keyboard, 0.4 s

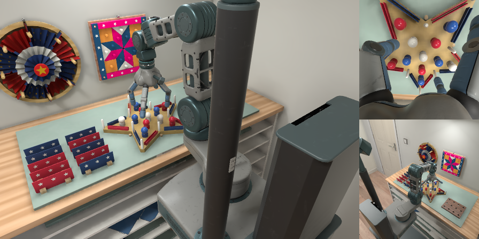R -127 514 917, 0 100 1, -99 0 13, 122, tips 0 -70 158, 124 0 138, 0 72 158, -124 0 139. Base. Camera 630, -1 55 84, 100 1 0

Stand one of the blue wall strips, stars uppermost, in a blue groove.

> a50 s84 e14 x33 thumb 0 16 0 middle 0 -13 0
